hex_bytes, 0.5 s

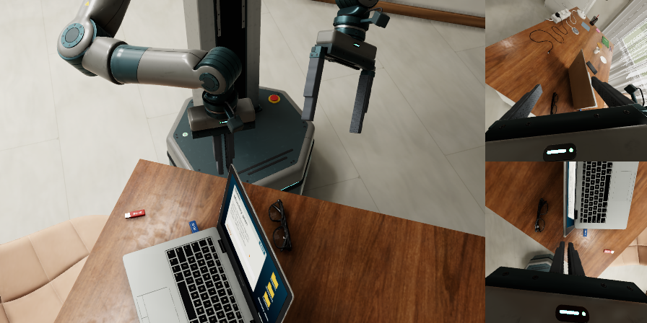R -44 967 776, 2 100 -9, -97 0 -22, 9. L 174 817 770, -19 63 -76, -77 -57 -28, 128. Camera 1901, 0 77 63, 100 1 0

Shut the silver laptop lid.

A966A67FA7E37F687EF428327D37C380080080000D
